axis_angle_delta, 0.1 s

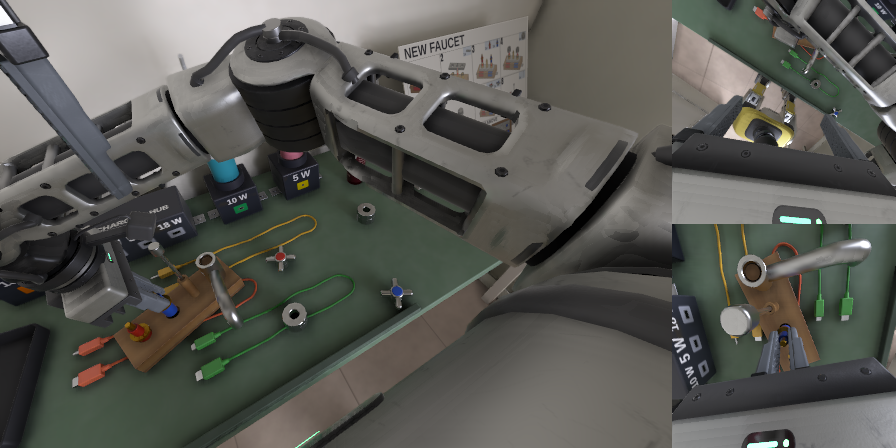R 392 102 81, 3 -21 -98, -99 -15 0, 13. L 260 70 358, 0 0 -100, 34 -94 0, 110. Base. Head -30 50. Camera 106 -39 463, 55 -32 -77, -51 -86 0

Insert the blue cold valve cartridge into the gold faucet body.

right position: 0.0 0.0 3.5; gripper: 0.0
base: 0.0 0.0 0.0
